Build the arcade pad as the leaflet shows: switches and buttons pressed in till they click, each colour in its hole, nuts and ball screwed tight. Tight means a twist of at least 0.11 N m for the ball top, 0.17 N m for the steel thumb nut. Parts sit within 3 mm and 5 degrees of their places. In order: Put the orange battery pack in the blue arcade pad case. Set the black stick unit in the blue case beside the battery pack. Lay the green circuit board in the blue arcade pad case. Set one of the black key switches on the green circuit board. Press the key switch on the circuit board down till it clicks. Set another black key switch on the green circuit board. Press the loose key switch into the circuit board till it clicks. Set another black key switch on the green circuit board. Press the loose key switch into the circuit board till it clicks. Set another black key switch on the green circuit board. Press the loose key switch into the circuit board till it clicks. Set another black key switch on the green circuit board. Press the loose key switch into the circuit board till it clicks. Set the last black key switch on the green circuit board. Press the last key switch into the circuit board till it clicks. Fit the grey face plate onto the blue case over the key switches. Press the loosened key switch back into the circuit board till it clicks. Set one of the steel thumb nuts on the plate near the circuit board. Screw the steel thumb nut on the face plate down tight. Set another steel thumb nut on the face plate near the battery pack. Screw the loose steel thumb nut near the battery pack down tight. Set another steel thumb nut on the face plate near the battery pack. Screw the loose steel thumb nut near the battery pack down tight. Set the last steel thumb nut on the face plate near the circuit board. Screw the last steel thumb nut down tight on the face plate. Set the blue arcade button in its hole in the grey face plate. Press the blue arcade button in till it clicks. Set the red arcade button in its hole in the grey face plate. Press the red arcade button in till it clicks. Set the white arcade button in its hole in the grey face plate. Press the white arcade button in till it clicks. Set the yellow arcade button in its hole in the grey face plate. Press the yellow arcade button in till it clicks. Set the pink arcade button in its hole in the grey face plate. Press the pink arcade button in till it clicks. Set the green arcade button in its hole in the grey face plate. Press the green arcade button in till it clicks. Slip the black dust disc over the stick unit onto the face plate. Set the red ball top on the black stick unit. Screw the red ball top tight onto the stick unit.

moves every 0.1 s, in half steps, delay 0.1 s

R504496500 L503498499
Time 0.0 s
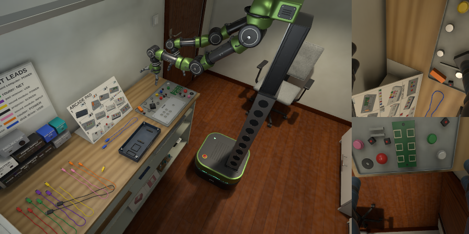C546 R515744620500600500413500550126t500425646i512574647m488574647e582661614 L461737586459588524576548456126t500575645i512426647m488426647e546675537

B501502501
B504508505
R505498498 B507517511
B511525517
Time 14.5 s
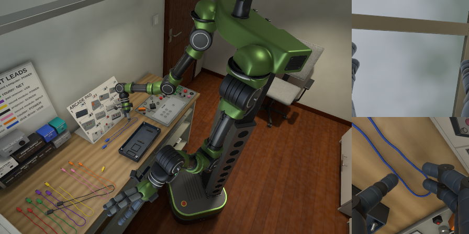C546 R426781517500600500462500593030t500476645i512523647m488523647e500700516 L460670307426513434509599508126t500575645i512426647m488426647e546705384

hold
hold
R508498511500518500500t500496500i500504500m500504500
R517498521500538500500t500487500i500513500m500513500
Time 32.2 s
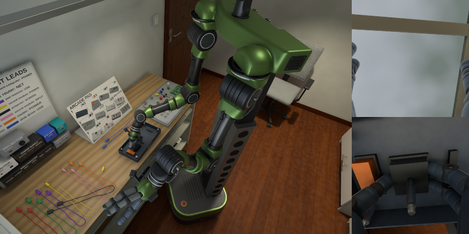C546 R447787458500600500548500588040t500471645i512528647m488528646e533708505 L460670307426513434510599508126t500575645i512426647m488426647e546705384

hold
Rt500511498i500490498m500490498
R502498501t500504499i500497499m500497499
Rt500499500i500501500m500501500
R502492501t500498500i500502500m500502500
R502476501t500497500i500503500m500503500
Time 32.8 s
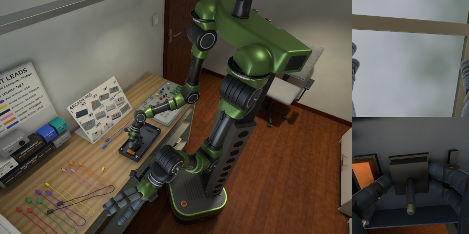C546 R447787458500600500548500588043t500470645i512529647m488530646e533708505 L460670307426513434510599508126t500575645i512426647m488426647e546705384

R501454503t500496500i500504500m500504500
R503420504t500488500i500512500m500512500
R506394510500498500500m500510500
R518386537500490500500i500508500
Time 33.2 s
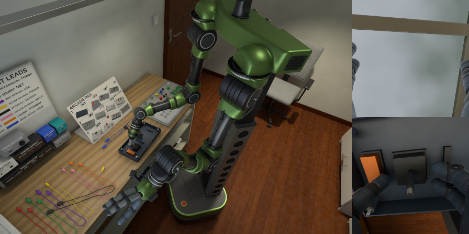C546 R447779459500600500548500588058t500462645i512537647m488537647e534708506 L460670307426513434510599508126t500575645i512426647m488426647e546705384

R532398568501480498500t500497500
R548434605501472498500
R559472628501466498500
R565500639501462498500
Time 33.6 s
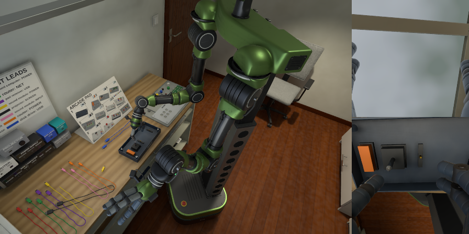C546 R452765469500600500539500592067t500457645i512542647m488541646e541708508 L460670307426513434510599508126t500575645i512426647m488426647e546705384

R565512644500460500500
R564516645500460500500
R564518645500460500500
R563518647501460498500
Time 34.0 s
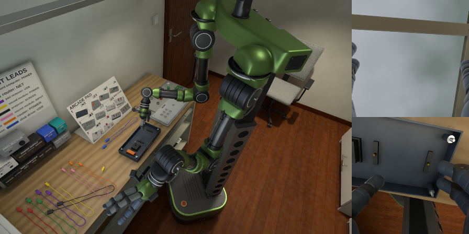C546 R462766492499600500518500598067t500457645i512542647m488541646e551707508 L460669307426513434510599508126t500575645i512426647m488426647e546705384

R563518647503460499500
R562518649508460506500
R562518649513460515500
R563518647517460519500
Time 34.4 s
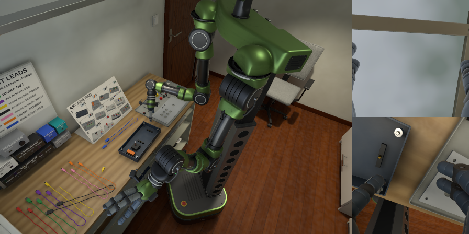C546 R471769515497600501497499600067t500457645i512542647m488541646e552707503 L460670307426513434510599508126t500575645i512426647m488426647e546705384

R564518645524460520500
R567518644528460516500
R570518642531462510500
R573520641533462505500
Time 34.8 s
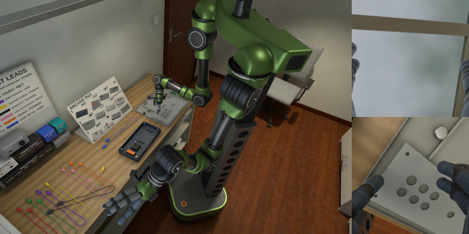C546 R480771538485598510477486596067t500457645i512542647m488541646e552706497 L460669307426513434510599508126t500575645i512426647m488426647e546705384

R575520640533462500500
R578520639529462494500
R580518640524462487500
R577518641519464483500
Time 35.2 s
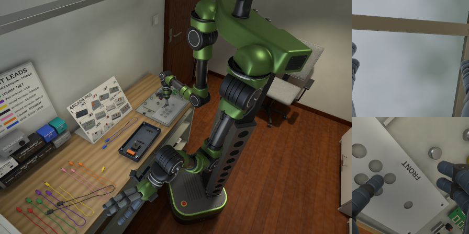C546 R491774560480595523458471586067t500457645i512542647m488541646e548707495 L460670307426513434510599508126t500575645i512426647m488426647e546705384

R576518644515464478500
R573518645507464477500
R572518647497462474500
R570516646489462473500
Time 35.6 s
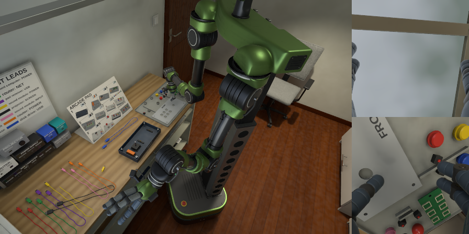C546 R502777583485595526439471574067t500457645i512542647m488541646e540708503 L460670307426513434510599508126t500575645i512426647m488426647e546705384

R569516648482462474500
R566514642476462475500
R561514633475464479500
R550510610475470484500
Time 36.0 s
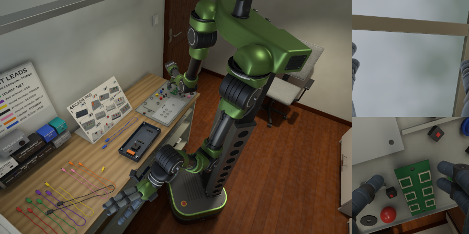C546 R512780605494599514422486562067t500457645i512542647m488541646e531706525 L460669308426513434510599508126t500575645i512426647m488426647e546705384

R538506582475478488500
R525502550482486491500
hold
R507498508
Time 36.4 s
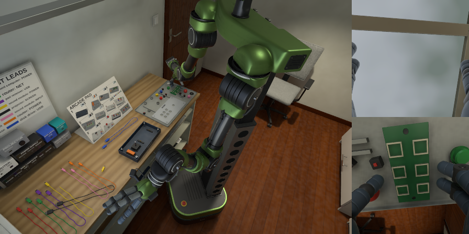C546 R518781618499600501415499553067t500457645i512542647m488541646e526699547 L460669308426513434510599508126t500575645i512426647m488426647e546705384

hold
hold
hold
R502518501t500501500i500499500m500499500
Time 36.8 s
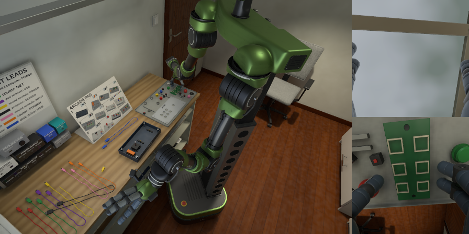C546 R518781618500600500415500552067t500457645i512542647m488541646e526697549 L460669308426513434510599508126t500575645i512426647m488426647e546705384

R501538503t500504500i500497500m500497500
R501552503t500501500i500499500m500499500
R500550500
R501536498
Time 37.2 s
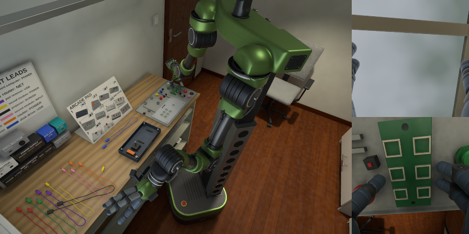C546 R518787619500600500415500552064t500459645i512540647m488540646e525696552 L460669308426513434510599508126t500575645i512426647m488426647e546705384

hold
R503506499
hold
hold
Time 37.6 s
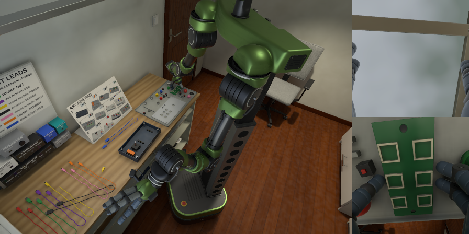C546 R518790619500600500415500552065t500458645i512540647m488540646e524694554 L460669308426513434510599508126t500575645i512426647m488426647e546705384

hold
Rt500504500i500496500m500496500
Rt500505500i500495500m500495500
Rt500505500
Rt500505500i500495500m500495500
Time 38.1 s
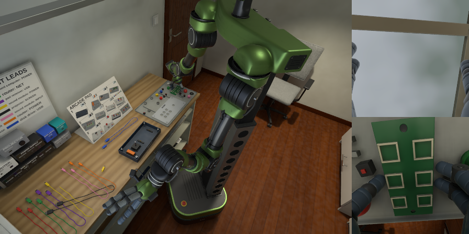C546 R518790619500600500415500552060t500461645i512539647m488538646e524694555 L460669308426513434510599508126t500575645i512426647m488426647e546705384

Rt500499500i500495500m500500501
Rt500499500i500495500
Rt500504500i500498500m500498500
Rt500510499i500497500m500494499
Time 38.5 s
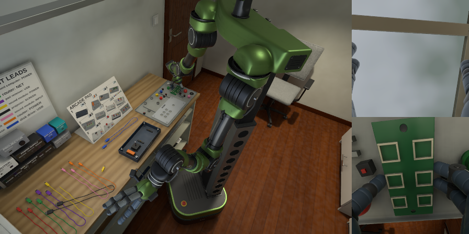C546 R518790619500600500415500552058t500461645i512536647m488537647e524694554 L460669308426513434510599508126t500575645i512426647m488426647e546705384

Rt500514498i500494499m500491499
Ri500493499m500491499
R503498499i500491499m500490499
R503482499
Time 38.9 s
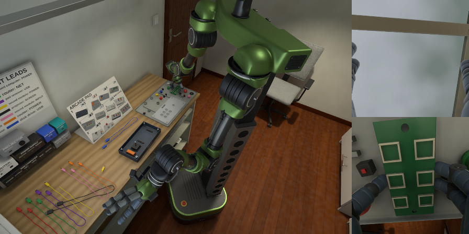C546 R518790619500600500415500552055t500464645i512536647m488536647e524694554 L460669308426513434510599508126t500575645i512426647m488426647e546705384

R503464493m500489498
R507446472
R510444445
R517460417
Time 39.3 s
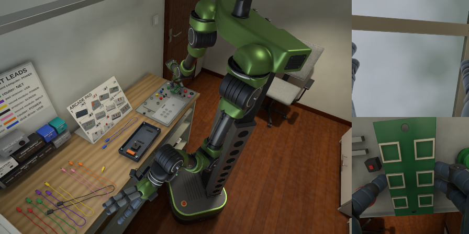C546 R518785617500600500415500552055t500464645i512536647m488536647e525697551 L460669308426513434510599508126t500575645i512426647m488426647e546705384

R519484403
R519500409
R515508427
R510506456
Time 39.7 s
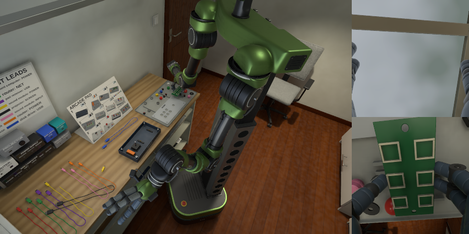C546 R521782603500600501415500552055t500464645i512536647m488536647e530704534 L460669308426513434510599508126t500575645i512426647m488426647e546705384

R507504477
hold
hold
hold
hold
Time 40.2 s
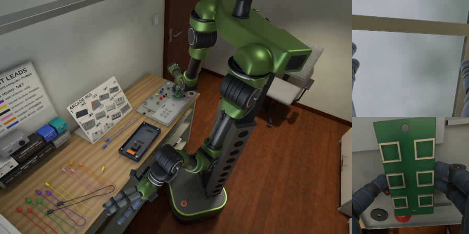C546 R522783599500600500415500552055t500464645i512536647m488536647e531705528 L460669308426513434510599508126t500575645i512426647m488426647e546705384

R503488499e500490500 L503490499e500490500
R502472501e500474500 L503472499e500474500
R502452501e500458500 L503452499e496456498
R502440501e501448498 L504438500e495446496
R503432499e501444498 L504432500e494442495
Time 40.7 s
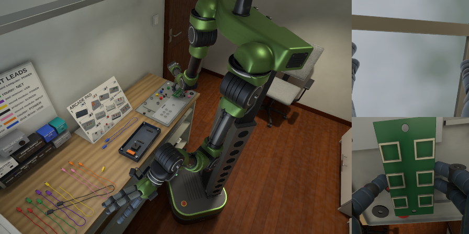C546 R522780599500600500415500552055t500464645i512536647m488536647e532702528 L460666308426513434510599508126t500575645i512426647m488426647e545702384

R501436498e501444498 L503436499e497442496
R501450498e499442502 L503450499e503444504
R501470498e498456504 L503470499e508460506
hold
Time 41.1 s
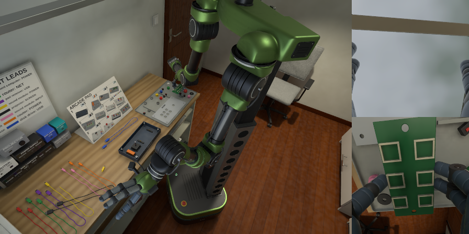C546 R522770599500600500415500552055t500464645i512536647m488536647e532694528 L460656308426513434510599508126t500575645i512426647m488426647e545693383

hold
R502496501
hold
hold
hold
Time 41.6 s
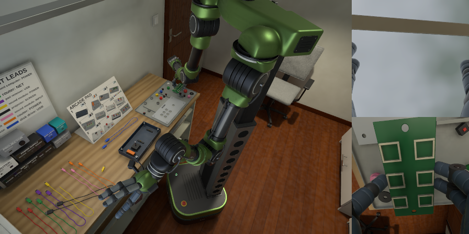C546 R522768599500600500415500552055t500464645i512536647m488536647e531690528 L460655308426513434510599508126t500575645i512426647m488426647e546690384

B500500499
B500500490
B500501473
B500502455
L502498501 B499503443
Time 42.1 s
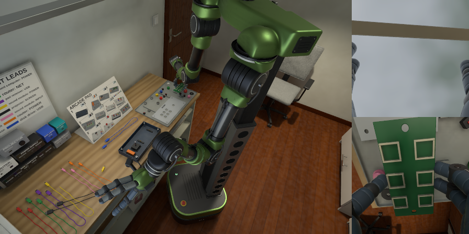C546 R527768600500600500416500555055t500464645i512536647m488536647e534690530 L455655311424513436510599508126t500575645i512426647m488426647e543690385

B499503438
B499503441
B500503451
B500502467
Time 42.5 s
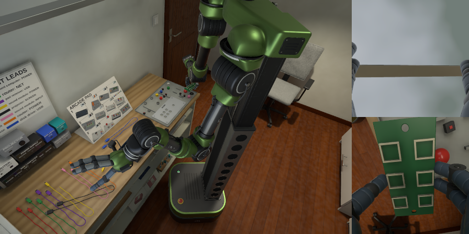C546 R552768605500600500427500568055t500464645i512536647m488536647e547690533 L432654332414513450511599506126t500575645i512426647m488426647e532690389

B500501485
hold
hold
hold
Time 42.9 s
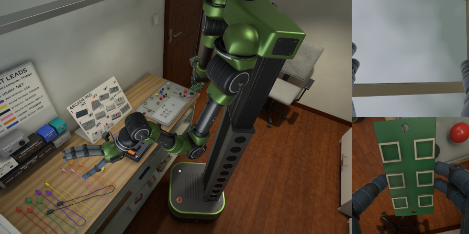C546 R561768605500600500431500573055t500464645i512536647m488536647e552690534 L425655340411513455511599505126t500575645i512426647m488426647e528690391

hold
R486500482504498500500
R469500463508498502500
R444504436511494501500
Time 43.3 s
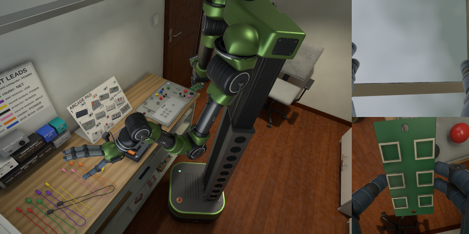C546 R560768605500600501431500572055t500464645i512536647m488536647e552690534 L425654340411513455511599505126t500575645i512426647m488426647e528690391

R425504416512494503500
R407504398512492503500 L502500496
R397504389513490506500
R391506389512490508500
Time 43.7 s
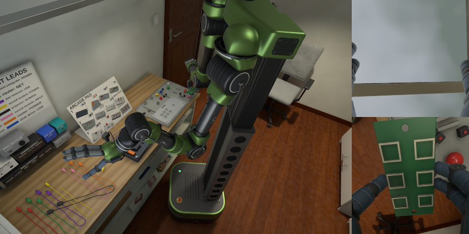C546 R550769593499600507429495570055t500464645i512536647m488536647e551693519 L425655340411513455511599506126t500575645i512426647m488426647e528690391

R387506389511490510500
R382506393507490512500
R378506398507490514500
R376506402502490514500
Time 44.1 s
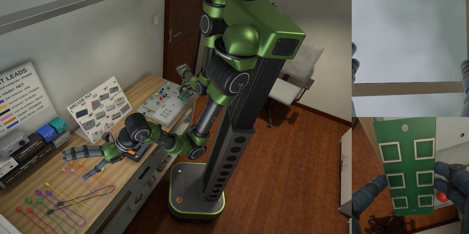C546 R532770576495599513425488566055t500464645i512536647m488536647e556693504 L425655339411513455511599506126t500575645i512426647m488426647e528690391

R376508402498490513500
R381508397495490511500
R386508391494490508500
R397506381492490507500
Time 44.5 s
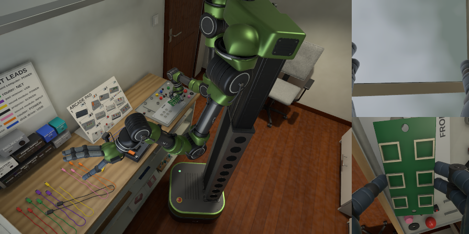C546 R512771560489598514423483561055t500464645i512536647m488536647e562692502 L425655339411513455511599506126t500575645i512426647m488426647e528690391

R408506372490488506500
R421506363488488503500
R428506357487490498500
R432506355487490494500
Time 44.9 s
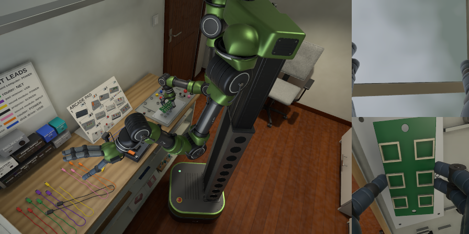C546 R497772541486599509420483557055t500464645i512536647m488536647e564692506 L425655339411513455511599506126t500575645i512426647m488426647e528690391

R432506355488490492500
R426506357489490490500
R420506360490490489500
R411506365492490485500
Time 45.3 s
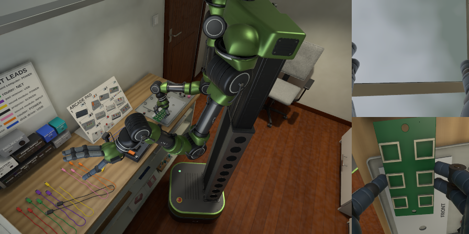C546 R486773518490599504416489554055t500464645i512536647m488536647e559693511 L425655339411513455511599506126t500575645i512426647m488426647e528690391

R405506369495490482500
R403510374496490485500
R406518385497492492500
R425536407497494496500
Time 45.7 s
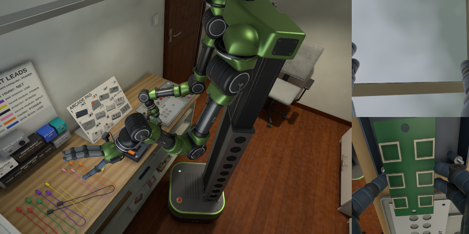C546 R472775497499600501413498549055t500464645i512536647m488536647e540692511 L425655339411513455511599506126t500575645i512426647m488426647e528690391

R447554435498496499500
R471562464
R485558484
R495540496
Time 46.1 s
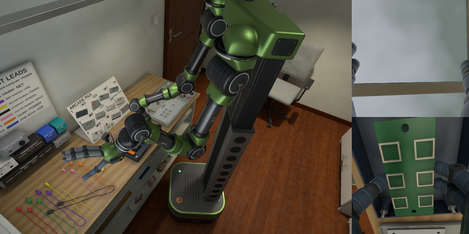C546 R462782484501600501412500547055t500464645i512536647m488536647e522688507 L425655339411513455511599506126t500575645i512426647m488426647e528690391

hold
hold
hold
hold
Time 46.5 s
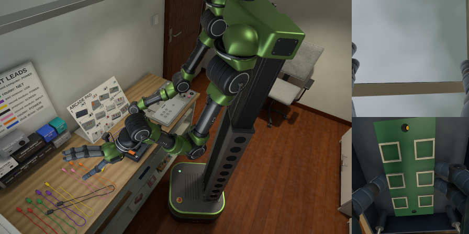C546 R461787484501600501411500547055t500464645i512536647m488536647e518686506 L425655339411513455511599506126t500575645i512426647m488426647e528690391

hold
hold
R502500501
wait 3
R498498504
R497498505499500502500
R497502505
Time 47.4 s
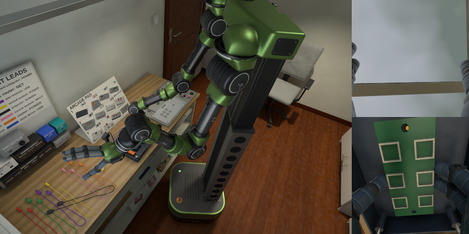C546 R461788484500600500412500547055t500464645i512536647m488536647e518686506 L425655339411513455511599506126t500575645i512426647m488426647e528690391

R500506504
R501512503
R502514501
hold
